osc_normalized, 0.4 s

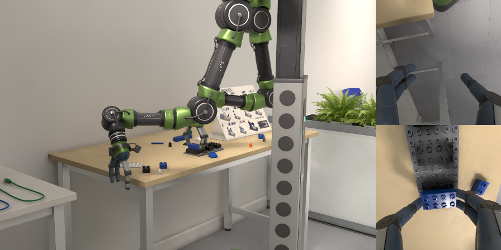R 323 -74 826, -2 2 -100, -92 38 3, 57, tips 0 -36 144, 12 38 146, -12 38 146. L 427 509 802, 0 0 -100, -77 64 0, 88, tips 0 53 145, 12 -52 146, -12 -52 146. Base. Camera -321 2029 1310, 30 -94 -17, -95 -31 0

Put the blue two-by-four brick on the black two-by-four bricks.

[-0.001, -0.002, 0.035, 0.000, 0.000, 0.000, -0.01, 0.000, -0.164, 0.037, 0.000, 0.149, 0.022, 0.000, 0.149, 0.022, 0.016, 0.012, 0.313, 0.016, -0.014, -0.019, -0.40, 0.000, 0.000, 0.000, 0.000, 0.000, 0.000, 0.000, 0.000, 0.000, 0.000, 0.000, 0.000]
